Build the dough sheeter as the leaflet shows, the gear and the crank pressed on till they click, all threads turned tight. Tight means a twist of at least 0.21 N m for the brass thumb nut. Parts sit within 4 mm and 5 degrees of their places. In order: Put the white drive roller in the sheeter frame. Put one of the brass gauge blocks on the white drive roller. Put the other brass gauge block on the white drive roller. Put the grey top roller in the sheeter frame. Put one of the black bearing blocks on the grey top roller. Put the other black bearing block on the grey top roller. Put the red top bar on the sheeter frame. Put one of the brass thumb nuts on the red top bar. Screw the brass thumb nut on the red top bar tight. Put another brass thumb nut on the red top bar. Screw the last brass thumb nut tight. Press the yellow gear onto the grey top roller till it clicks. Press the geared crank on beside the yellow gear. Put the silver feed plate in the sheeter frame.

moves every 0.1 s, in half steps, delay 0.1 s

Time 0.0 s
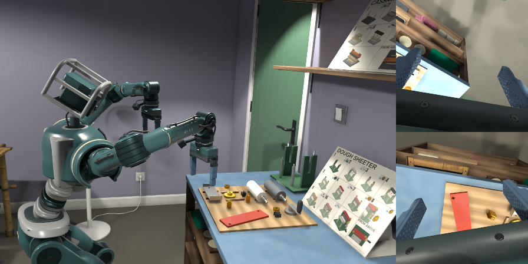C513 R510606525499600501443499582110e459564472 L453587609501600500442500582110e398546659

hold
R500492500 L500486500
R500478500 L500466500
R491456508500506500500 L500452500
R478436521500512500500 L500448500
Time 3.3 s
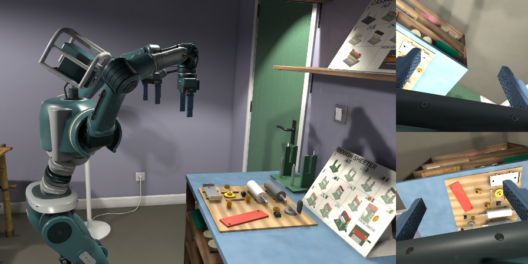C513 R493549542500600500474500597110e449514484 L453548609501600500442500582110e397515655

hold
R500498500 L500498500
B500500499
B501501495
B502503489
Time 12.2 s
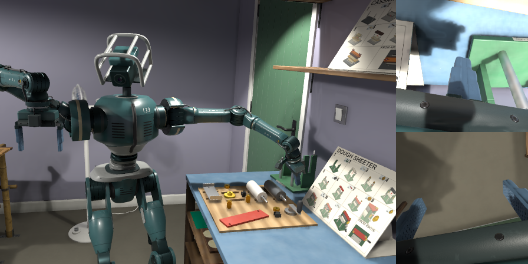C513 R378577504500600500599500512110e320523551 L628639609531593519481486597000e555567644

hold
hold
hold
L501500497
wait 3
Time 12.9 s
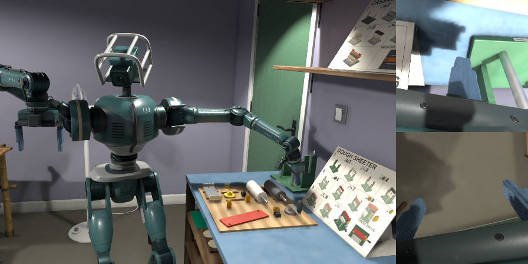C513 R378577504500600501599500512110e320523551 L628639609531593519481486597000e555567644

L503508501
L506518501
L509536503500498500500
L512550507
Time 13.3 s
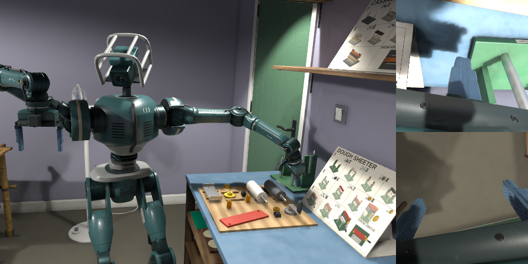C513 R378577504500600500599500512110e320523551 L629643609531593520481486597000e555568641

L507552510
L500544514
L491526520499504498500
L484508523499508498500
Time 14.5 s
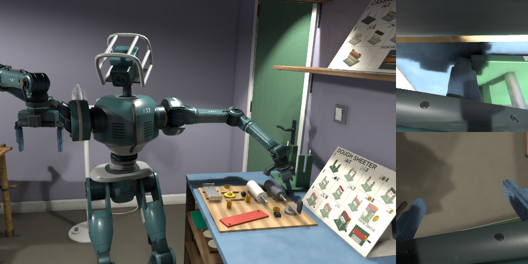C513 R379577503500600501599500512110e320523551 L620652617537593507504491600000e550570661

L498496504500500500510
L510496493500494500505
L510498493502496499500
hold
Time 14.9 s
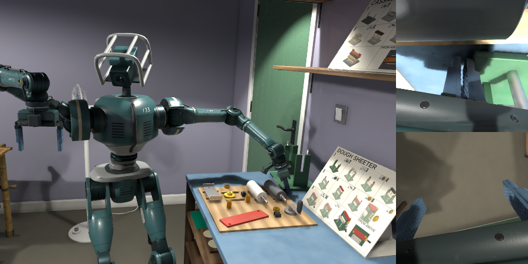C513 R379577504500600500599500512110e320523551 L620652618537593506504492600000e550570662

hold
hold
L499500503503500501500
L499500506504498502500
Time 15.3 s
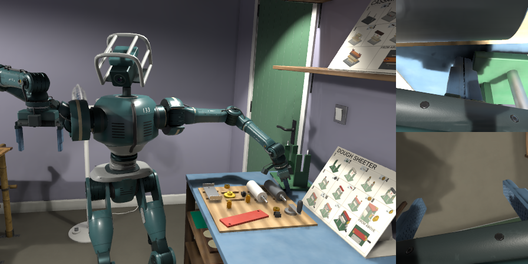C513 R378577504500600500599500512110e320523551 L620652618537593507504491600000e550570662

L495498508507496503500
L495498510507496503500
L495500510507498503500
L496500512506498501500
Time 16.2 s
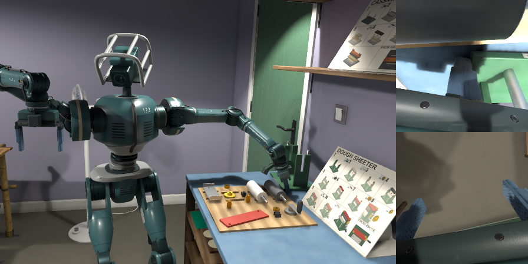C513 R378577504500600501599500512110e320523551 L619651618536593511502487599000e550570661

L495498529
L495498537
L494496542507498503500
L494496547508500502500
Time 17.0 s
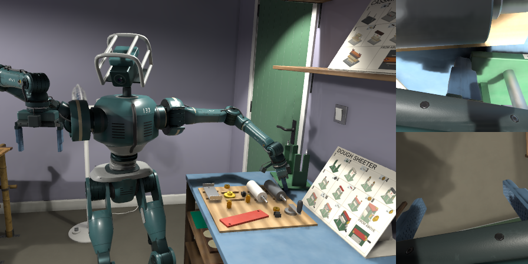C513 R378577503500600501599500512110e320523551 L617651621535593506508490599000e548571666

L498496556512502500500
L498496556511502498500
L501496557511502498500
L503496556512502497500
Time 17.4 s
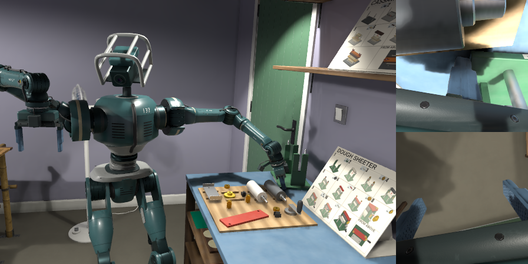C513 R378577503500600501599500512110e320523551 L615651623535594504513491599000e546571670

L503496556512502497500
L505496552512502497500
L505496549
hold
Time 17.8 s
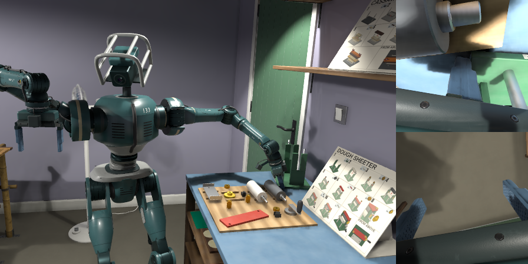C513 R378577503500600501599500512110e320523551 L614651626535594503517491598000e544571673

hold
hold
hold
L508494523508498497500
L506494513506498498500
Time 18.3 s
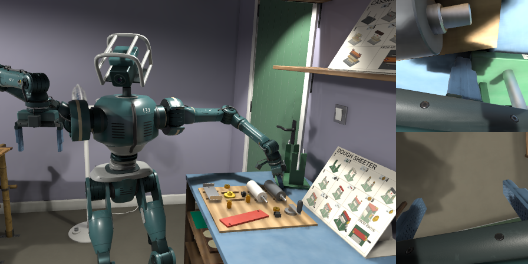C513 R378577503500600501599500512110e320523551 L614651627535594504517490598000e544571673

L503494501504500500500
L500490493502500499500
L501476490
L497462488502498499500
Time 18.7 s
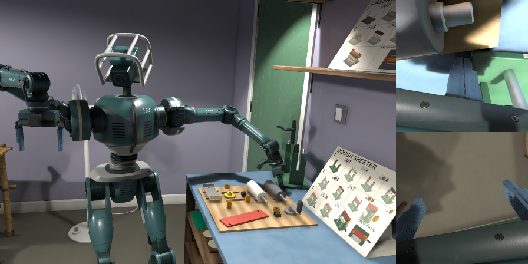C513 R379577504500600500599500512110e320523551 L614650626534594504516490598000e544571673

L488444482498482501500
L475434476493462504540
L464444473489444505540
L457462473487434506540
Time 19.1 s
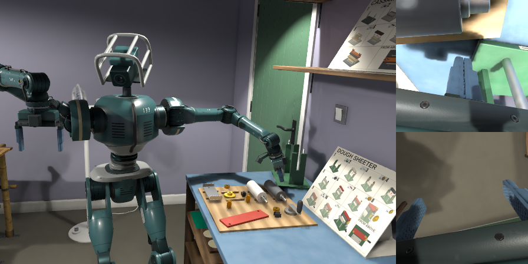C513 R378577504500600500599500512110e320523551 L610638622532595507498493600008e544571673

L454476473488430508540
L453478471488428508540
L452480469487428509538
L453478471485430507500
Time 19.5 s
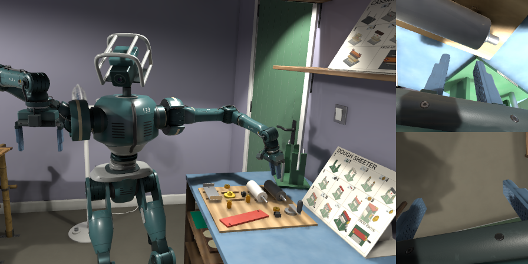C513 R378577504500600501599500512110e320523551 L601633616523597512450501586044e546570670

L453478471485430507500
L454478470487428506500
L453478468487428509500
L453478468487430509500
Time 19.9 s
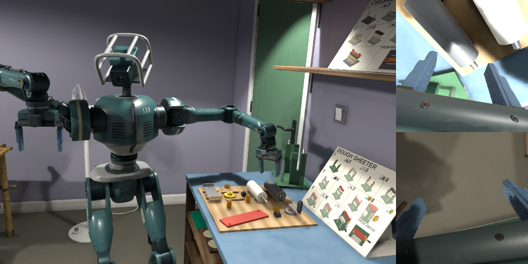C513 R378577504500600500599500512110e320523551 L591628609512599511414505550068e547569668

L453478468485430507500
L453480468487430506500
L457496471488432508500
L462514475488440508500e498508501
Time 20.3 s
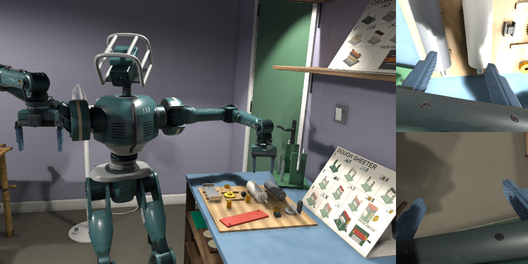C513 R378577504500600500599500512110e320523551 L581624602503600504400503501068e547569668

L475530483493464504500
L491534494497486502500
L499522498
hold
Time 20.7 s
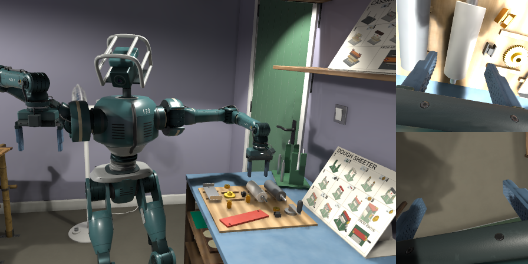C513 R378577504500600500599500512110e320524551 L577630599500600500402500478068e547570668

hold
hold
L500516500
L501534502
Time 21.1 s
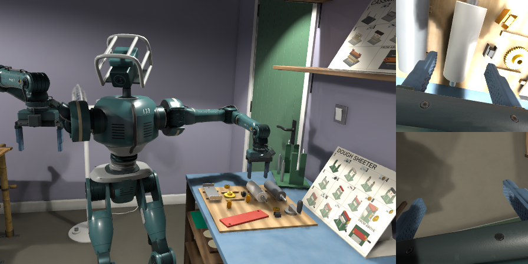C513 R378577504500600500599500512110e320524551 L577631599500600500402500479068e547570668

L501556502
L499570503499502498500
L499568503
L501554502
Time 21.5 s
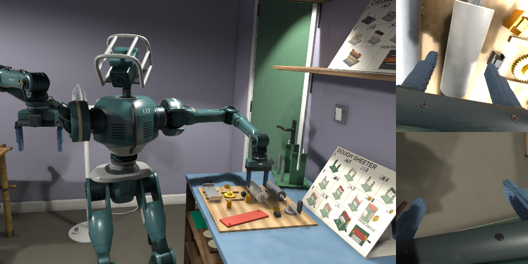C513 R378577504500600500599500512110e320524551 L577644600500600500402500480068e548571667

L500536500
L500524500
L500512500
hold
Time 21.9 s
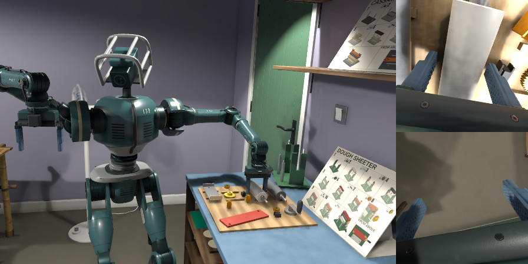C513 R378577504500600500599500512110e320524551 L577650600501600500402501480068e548571665

hold
L500500500500500500468
hold
hold
hold
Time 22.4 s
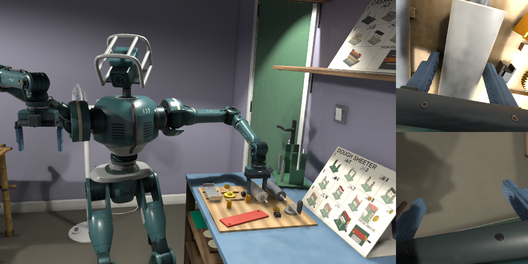C513 R378577504500600500599500512110e320524551 L577650600501600500402501480053e548571665

hold
hold
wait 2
L500486500
L501470502
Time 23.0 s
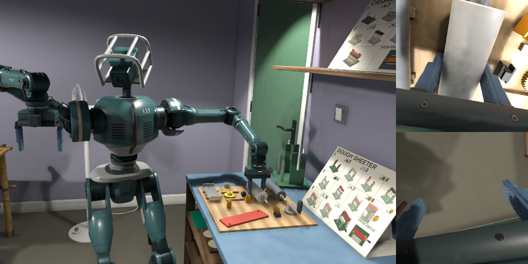C513 R378577504500600501599500512110e320524551 L577650600500600500402500480049e548571665

L507440503501500497500
L514416510501500494500
L533406529500504488500
L553414549501506483500
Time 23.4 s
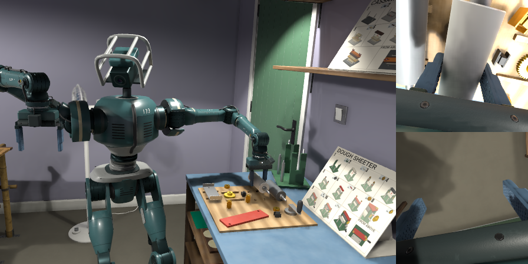C513 R378577504500600501599500512110e320524551 L580635603505600501402505481049e546570670

L567426564501508480500e475504538
L575434568502510477500e475510535
L577438572501510476500
L577438572501508476500
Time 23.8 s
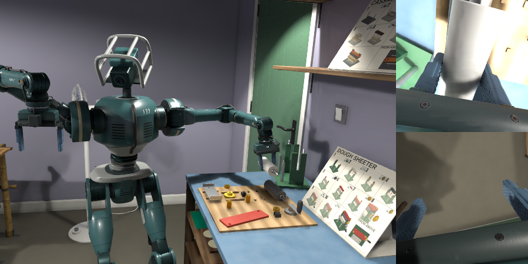C513 R378577504500600501599500512110e320524551 L595621617520598501403520487049e541571678

L576438573503508475500
L576436570503510475500
L576436570503510475500e486504516
L576436570501510476500e490508511
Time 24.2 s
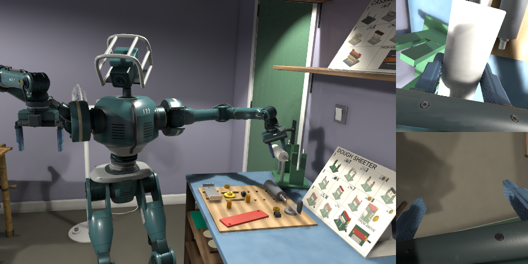C513 R378577504500600500599500512110e320524551 L611608632537593500407537494049e537572683

L574436571501508476500e490504511
L574436571503508475500e496500505
L576434570503510475500e498500501
L574440566501510476500e504502495
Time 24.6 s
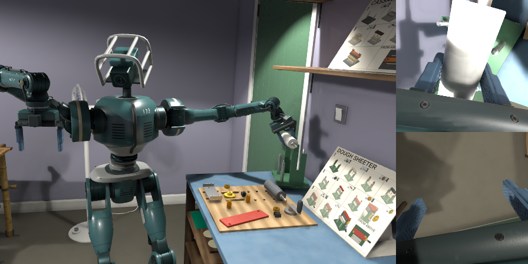C513 R378577504500600500599500512110e320524551 L627596648552585498415552501049e536572684

L563472557500508478500
L546508542501506483500
L527526523
L509526506
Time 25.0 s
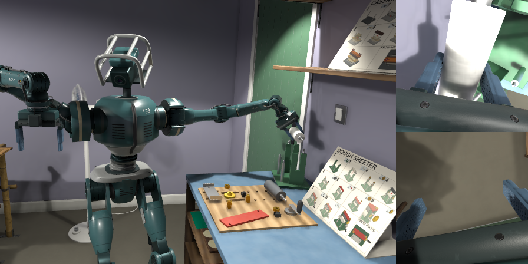C513 R378577504500600500599500512110e320524551 L637595658561579496421561505049e536573684

L498516497
hold
hold
L499496498
L499496498501500497500
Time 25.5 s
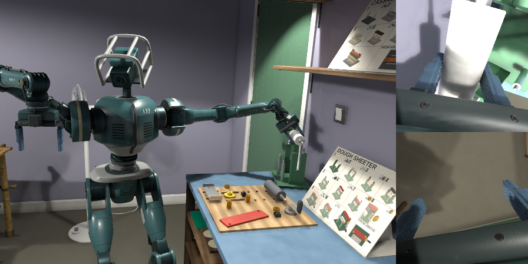C513 R378577504500600500599500512110e320524551 L637598658561579496421561505049e535573685

hold
hold
L500500500
L500506500
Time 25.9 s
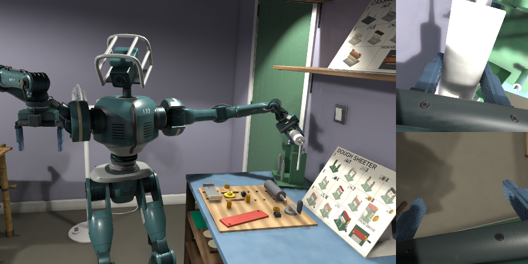C513 R378577504500600500599500512110e320524551 L637598658562578497422562505049e535573685

L499510498
L497514499498502501500
L497516499
L500518500
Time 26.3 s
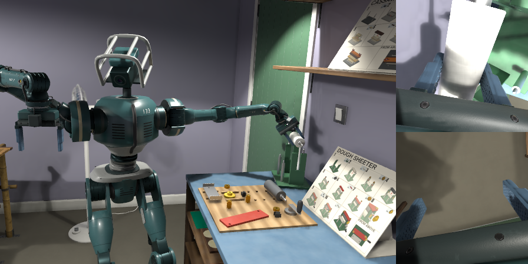C513 R378577504500600500599500512110e320524551 L637602658562579496421562506049e534573686

L499518498
L499518498
L497516499500502500500e497510502
L498516501
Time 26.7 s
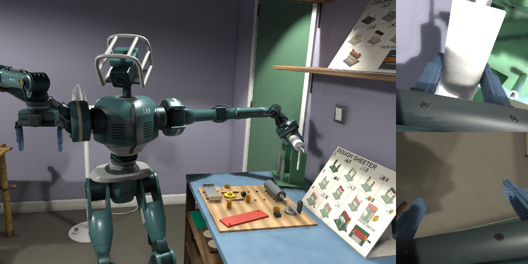C513 R378577504500600500599500512110e320524551 L638606657561579495421562506049e534574686

L500518500
L500518500
L499518498
L497522499
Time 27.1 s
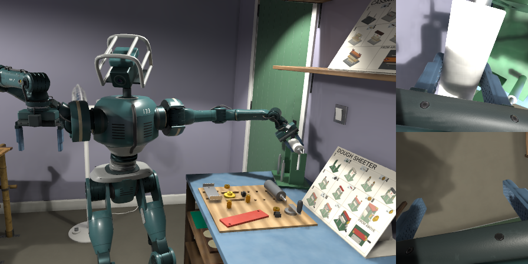C513 R378577504500600500599500512110e320524551 L638611657561579495421562506049e534574686

L497532499
L498544501
L499562503
L498574501e501510497
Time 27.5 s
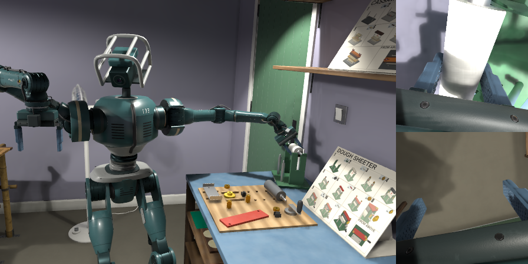C513 R378577504500600500599500512110e320524551 L638618657563578494422563500052e533575687

L498576501509510503500
L498558497
L498538497
L498524497
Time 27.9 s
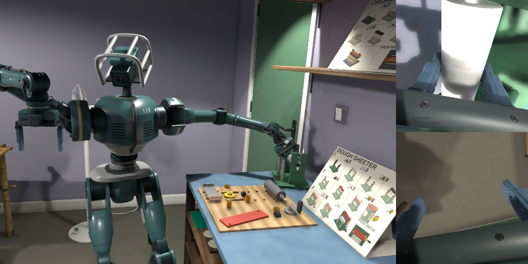C513 R378577504500600500599500512110e320524551 L638631658562579495422562506051e534576686

L498514497
L498504497
hold
L498498497
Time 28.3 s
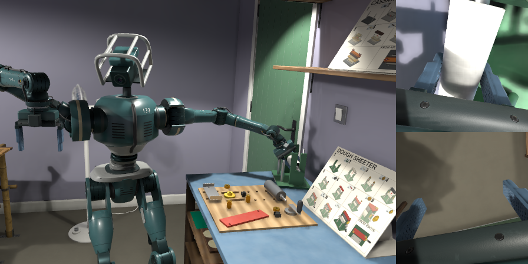C513 R378577504500600500599500512110e320524551 L638633658562579495422562508050e534576685

hold
hold
L498500497498498501510
hold
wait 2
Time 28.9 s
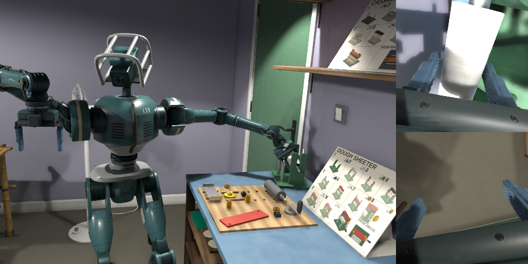C513 R378577504500600501599500512110e320524551 L638633657561579495421562507060e535576685

L497494502
L487482501
L468462502
L449440502
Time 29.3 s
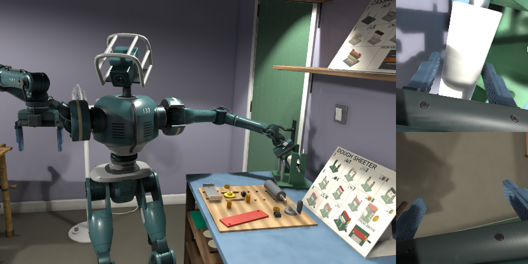C513 R378577504500600501599500512110e320524551 L634629657561579495421561506060e532576688

L431430492499500503500e453500542
L417436475497502507500e455506537
L410454453496502512476e465500527
L410478434495504515500e481494515
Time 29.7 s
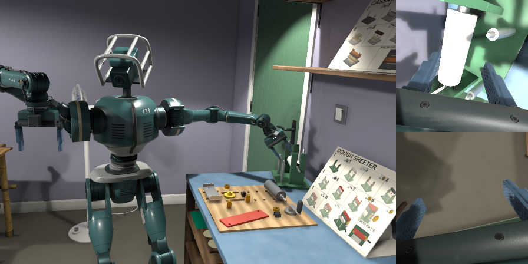C513 R378577504500600500599500512110e320524551 L618616652558581493419558506056e523576696

L412502419496504519500e498498501
L416514411494504520500e507496496
L420522409492504522500e515496490
L420524409492504522500e522498483
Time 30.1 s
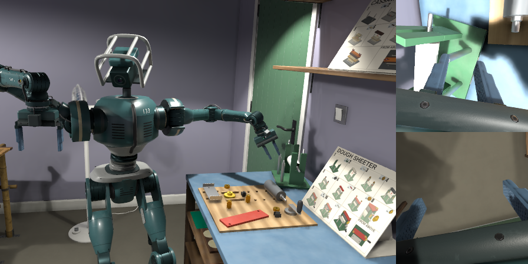C513 R378577504500600501599500512110e320524551 L601618635547588488412548506036e523575695

L420522409492504522500e524498482
L420522409492504522500e530498476
L421522411492504522500e534496471
L421520411494504520500e535498470
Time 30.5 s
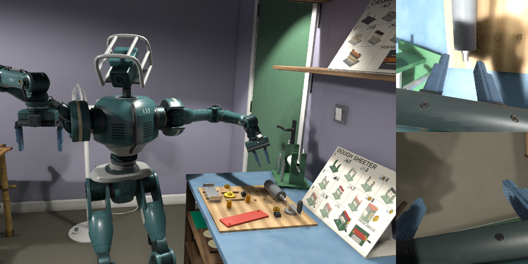C513 R378577504500600501599500512110e320524551 L584622616533593482406534506036e529574691

L419520412494504520500
L419520412492504522500
L419520412492504522500
L421520411493506519500
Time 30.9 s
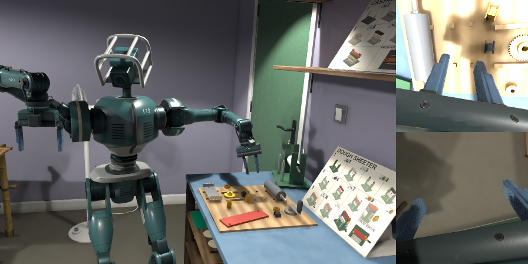C513 R378577504500600500599500512110e320524551 L568627597519596477402521508036e538573682

L421520411493506519500
L421518411492504522500
L423518414492504522500
L425518417493504519500
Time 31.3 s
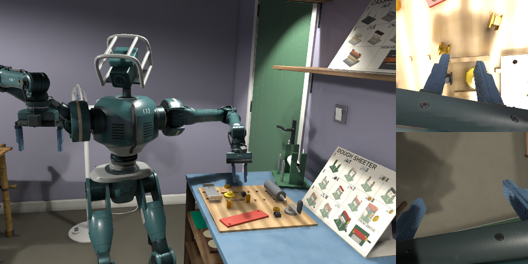C513 R378577504500600500599500512110e320524551 L551631578504596472401507510036e547570668

L442522435494502513500
L467526460495502508500
L490522480
L498512494
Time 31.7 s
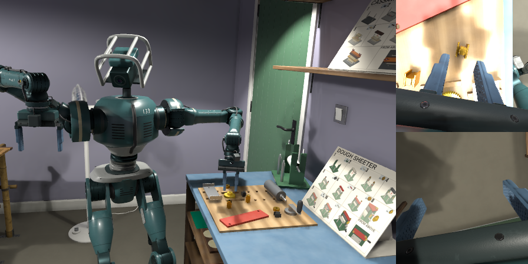C513 R378577504500600500599500512110e320524551 L543635568498595470401501512036e551570658

L500502500500500500500
L501500502
hold
L501508497
L500520493
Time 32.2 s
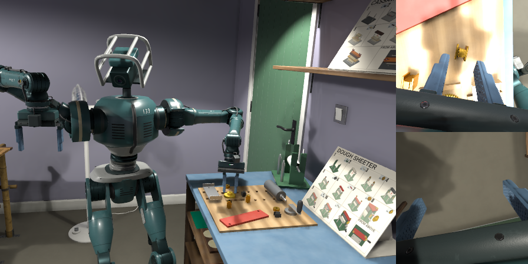C513 R378577504500600500599500512110e320524551 L543636568498595470401501512036e551571658

L501534487
L499546484e509500473
L497544485e509498473
L498530489498500501500
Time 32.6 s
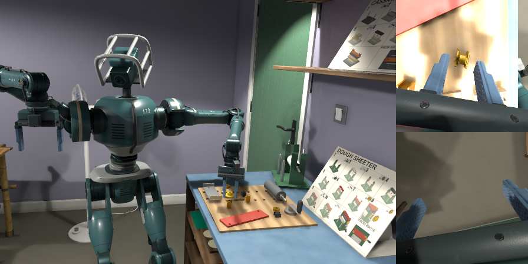C513 R378577504500600500599500512110e320523551 L543644565498595470401501512036e553571653

L501516494
hold
L500502500
L500500500500500500472
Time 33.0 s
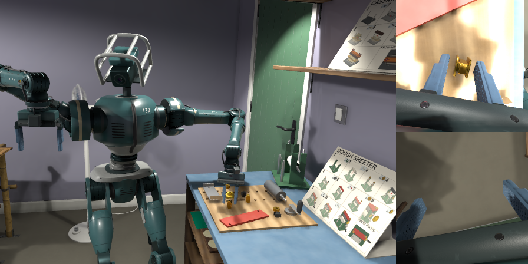C513 R378577504500600501599500512110e320524551 L543647564497595469401501512036e553571652

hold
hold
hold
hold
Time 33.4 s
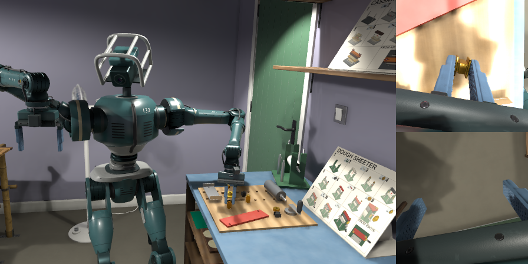C513 R378577504500600500599500512110e320524551 L543647564497595469401501512019e553571652

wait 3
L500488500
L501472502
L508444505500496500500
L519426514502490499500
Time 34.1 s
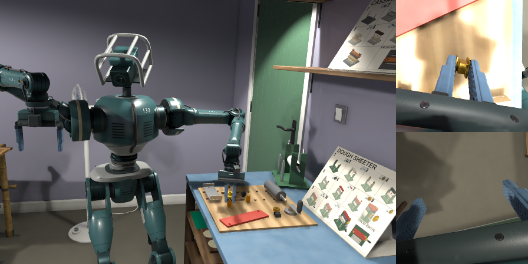C513 R378577504500600501599500512110e320524551 L543643564497595469401501511019e553570654

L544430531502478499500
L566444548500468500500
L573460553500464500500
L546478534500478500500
